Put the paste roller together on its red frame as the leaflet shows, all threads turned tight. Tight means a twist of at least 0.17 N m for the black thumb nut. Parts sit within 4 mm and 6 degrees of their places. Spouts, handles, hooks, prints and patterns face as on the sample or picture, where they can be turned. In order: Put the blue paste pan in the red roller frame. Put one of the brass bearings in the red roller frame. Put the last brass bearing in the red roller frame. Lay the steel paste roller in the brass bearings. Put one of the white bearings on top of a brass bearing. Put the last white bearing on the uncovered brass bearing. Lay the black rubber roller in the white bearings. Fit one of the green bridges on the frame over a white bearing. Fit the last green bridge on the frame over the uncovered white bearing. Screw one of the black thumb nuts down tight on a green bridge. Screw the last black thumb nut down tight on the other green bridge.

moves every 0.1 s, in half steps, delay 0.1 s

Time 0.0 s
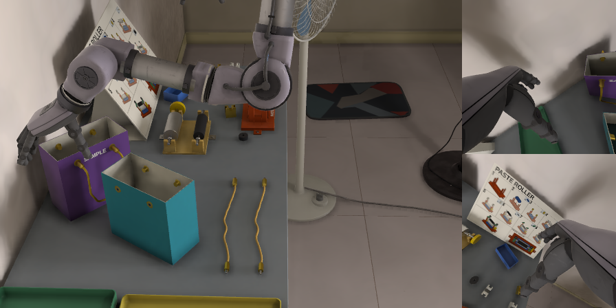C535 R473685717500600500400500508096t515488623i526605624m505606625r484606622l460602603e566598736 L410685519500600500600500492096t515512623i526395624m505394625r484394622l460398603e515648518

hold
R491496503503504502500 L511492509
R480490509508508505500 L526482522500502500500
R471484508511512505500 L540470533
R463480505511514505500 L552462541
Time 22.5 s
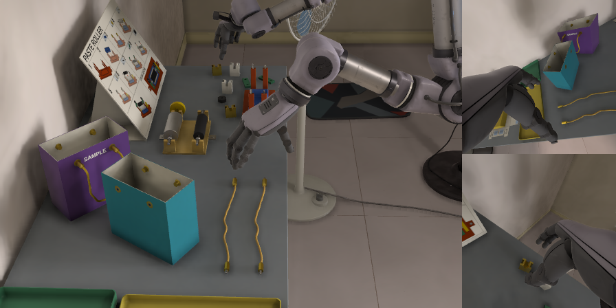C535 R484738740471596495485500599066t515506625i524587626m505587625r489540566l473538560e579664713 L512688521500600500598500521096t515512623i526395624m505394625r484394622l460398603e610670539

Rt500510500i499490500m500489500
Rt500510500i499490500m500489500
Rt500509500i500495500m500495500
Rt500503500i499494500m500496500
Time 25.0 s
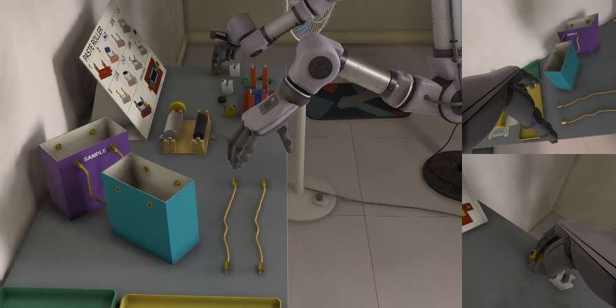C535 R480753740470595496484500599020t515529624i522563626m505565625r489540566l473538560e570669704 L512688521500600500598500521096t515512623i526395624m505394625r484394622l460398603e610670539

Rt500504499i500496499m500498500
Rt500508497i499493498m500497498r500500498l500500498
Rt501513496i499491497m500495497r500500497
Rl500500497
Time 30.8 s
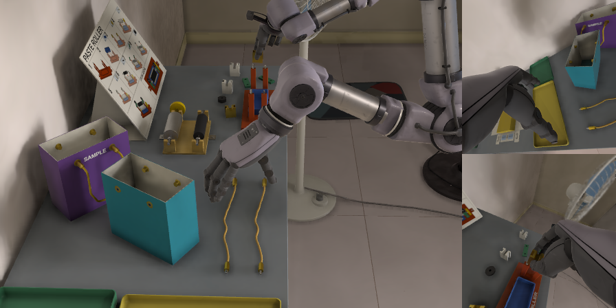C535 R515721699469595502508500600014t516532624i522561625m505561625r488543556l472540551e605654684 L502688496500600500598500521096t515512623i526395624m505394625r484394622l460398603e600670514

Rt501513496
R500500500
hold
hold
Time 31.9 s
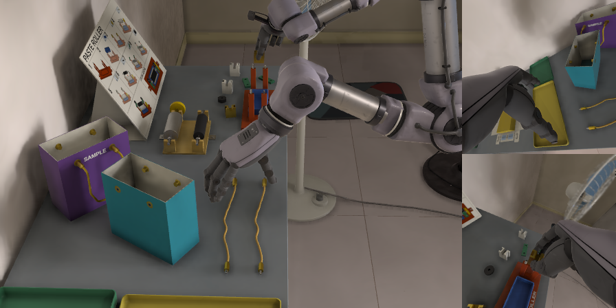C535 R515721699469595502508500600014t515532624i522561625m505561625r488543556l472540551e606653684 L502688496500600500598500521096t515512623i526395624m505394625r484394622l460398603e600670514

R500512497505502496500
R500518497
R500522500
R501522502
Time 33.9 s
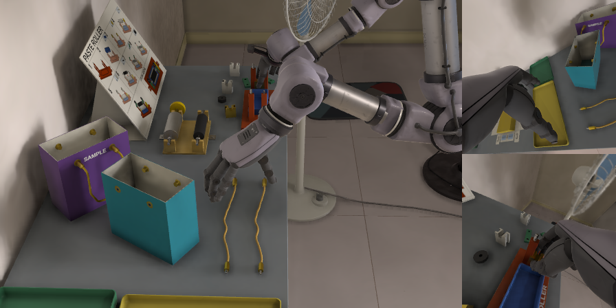C535 R515745698471596504509498600015t515531624i522560625m505562625r488543556l472540551e599662673 L502688496500600500598500521096t515512623i526395624m505394625r484394622l460398603e600670514

Rt502514496i499491497
Rt501510498i499493498m500496499
Rt500503499i500498499m500499499
Rt500499500i500501500m500501500
hold
Rt500499500i500501500m500501500
Rt500499500i500501500m500501500
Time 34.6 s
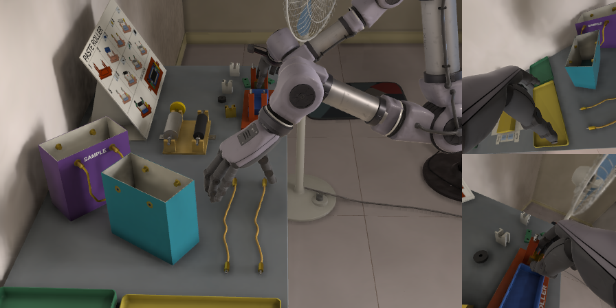C535 R515745698471596504509498600017t515530624i522562626m505563625r488543556l472540551e599662673 L502688496500600500598500521096t515512623i526395624m505394625r484394622l460398603e600670514

Rt500497500i500503500m500503500
Rt500495500i501506500m500505500r500499503l500499502
Rt500497500m500504500r500498506l500499504
Rr500498507l500499504
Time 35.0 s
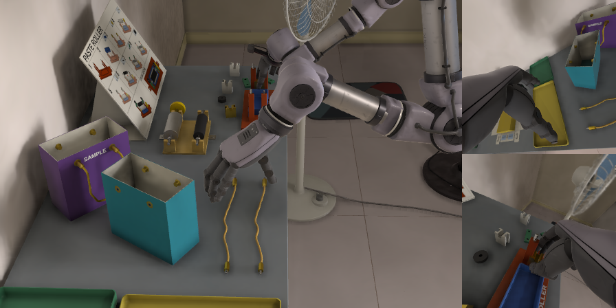C535 R515745698471596504509498600025t515526624i522566626m505567625r488542558l472540552e599662673 L502688496500600500598500521096t515512623i526395624m505394625r484394622l460398603e600670514

Rr500499505l500499505
Rr500499504
Rl500499503
Rl500499502
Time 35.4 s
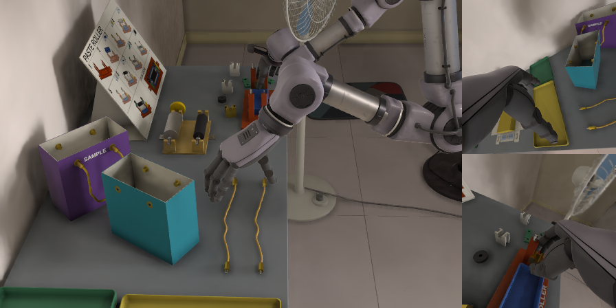C535 R515745698471596504509498600027t515526624i522568626m505568625r489540565l473538558e599662673 L502688496500600500598500521096t515512623i526395624m505394625r484394622l460398603e600670514

hold
R500496500t500498500i500501499m500502500
R500476500
R500452500i500501500
R501426502
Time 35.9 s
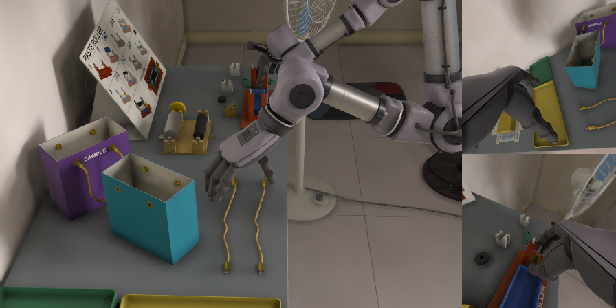C535 R515742698471596504509498600030t515524624i522569625m505569625r489540565l473538559e600662674 L502688496500600500598500521096t515512623i526395624m505394625r484394622l460398603e600670514

R500410500
R493420495502494499500
R489442491500486500500
R488468489500476500500
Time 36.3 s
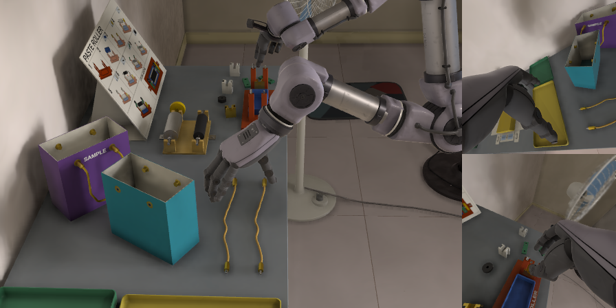C535 R514724698471596503505498600031t515524624i522570626m505570625r489540565l473538559e604656680 L502688496500600500598500521096t515512623i526395624m505394625r484394622l460398603e600670514

R491486492500468500500
R489496491500464500500
R489498491500462500500
R488500489500462500500
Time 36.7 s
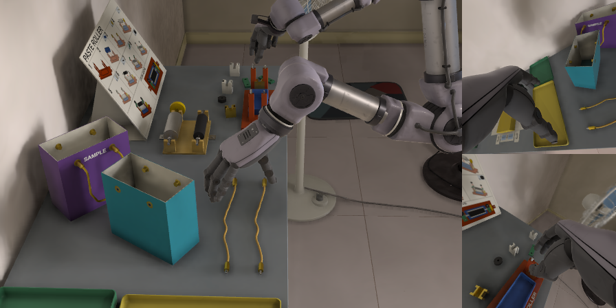C535 R512721695471596496481498598031t515524624i522569626m505570625r489540565l473538559e607652685 L502688496500600500598500521096t515512623i526395624m505394625r484394622l460398603e600670514

R487500490498462501500
R485502489498464501500
R485500489500464500500
R487500488500464500500
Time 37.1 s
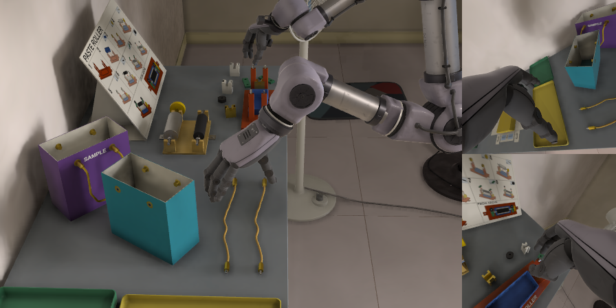C535 R509722693473596488455498589031t515524624i522569626m505570625r489540565l473538559e608647691 L502688496500600500598500521096t515512623i526395624m505394625r484394622l460398603e600670514

R487500488499462498500
R484502487499462498500
R484502487498464501500
R485500486498464501500
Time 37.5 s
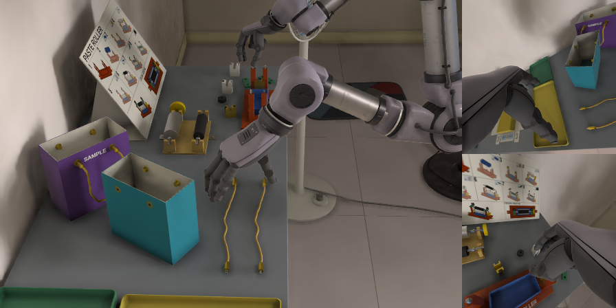C535 R506722689478596481431499573031t515524624i522569626m505570625r489540565l473538559e606643698 L502688496500600500598500521096t515512623i526395624m505394625r484394622l460398603e600670514

R487500488500462500500
R485500489500462500500
R485500489500464500500
R484500487500464500500
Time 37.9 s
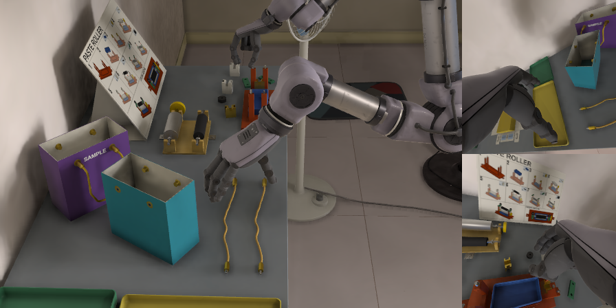C535 R503722687484596476414499550031t515524624i522569626m505570625r489540565l473538559e602639705 L502688496500600500598500521096t515512623i526395624m505394625r484394622l460398603e600670514

R484502487500462500500
R484502487499464498500
R485500486499464498500
R484500485500464500500
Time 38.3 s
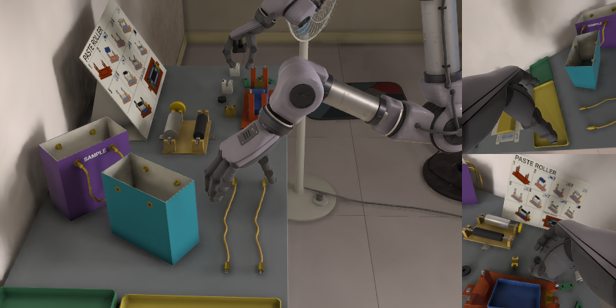C535 R500722684492596472403500525031t515524624i522569626m505570625r489540565l473538559e597637710 L502688496500600500598500521096t515512623i526395624m505394625r484394622l460398603e600670514

R484500487500462500500
R484500487500462500500
R484500487500462500500
R485502486500464500500
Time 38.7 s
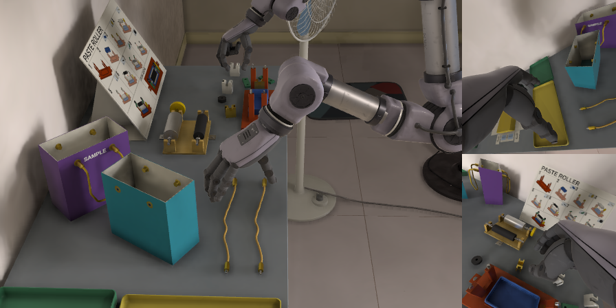C535 R497722681500596471400499496031t515524624i522569626m505570625r489540565l473538559e590636714 L502688496500600500598500521096t515512623i526395624m505394625r484394622l460398603e600670514

R485502486500464500500
R487502488500462497500
R487502488500462497500
R487504488500464500500
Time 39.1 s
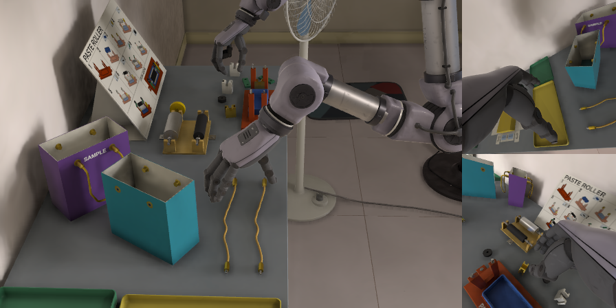C535 R494723678509596472405500469031t515524624i522569626m505570625r489540565l473538559e580634718 L502688496500600500598500521096t515512623i526395624m505394625r484394622l460398603e600670514

R490506488500462500500
R488506489500462500500
R487506490500462500500
R491508489499462498500
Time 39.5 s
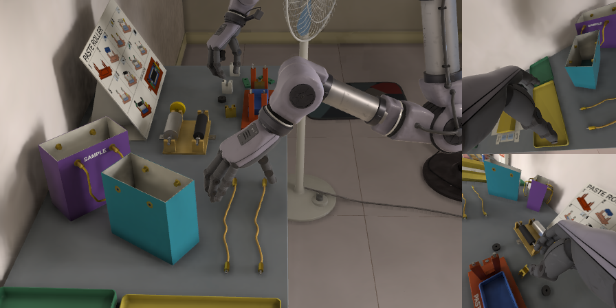C535 R492724675516596476417499444031t515524624i522569626m505570625r489540565l473538559e572636719 L502688496500600500598500521096t515512623i526395624m505394625r484394622l460398603e600670514

R492510491499462498500
R492510494500464500500
R493512492500464500500
R493512492502462499500
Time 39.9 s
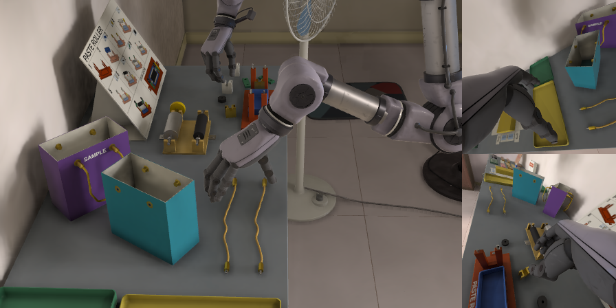C535 R490726674522596481437499423031t515524624i522569626m505570625r489540565l473538559e565643714 L502688496500600500598500521096t515512623i526395624m505394625r484394622l460398603e600670514

R495514494502462499500
R495516497500462500500
R497516497500464500500
R496516495502464499500
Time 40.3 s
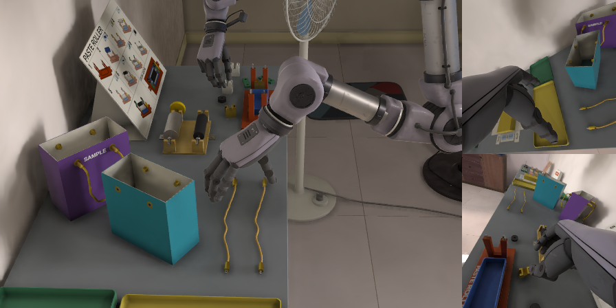C535 R489730673527596488461499408031t515524624i522569626m505570625r489540565l473538559e558652706 L502688496500600500598500521096t515512623i526395624m505394625r484394622l460398603e600670514

R497516497502466499500
R499510498500478500500
R500504500
hold
